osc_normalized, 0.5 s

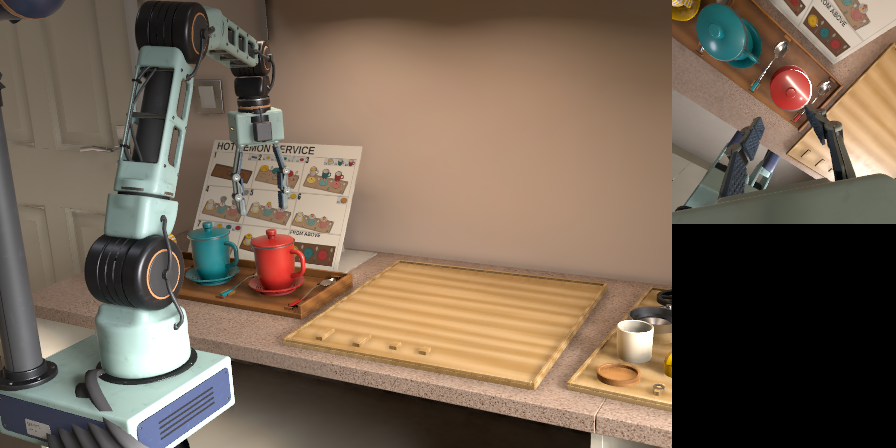R 513 116 1010, 0 0 -100, 80 -60 0, 73. Base. Camera -829 -866 1411, 82 50 -27, 50 -86 -6

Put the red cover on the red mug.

[-0.504, -0.119, 0.309, 0.000, 0.000, 0.000, -0.98, 0.000, 0.000, 0.000]
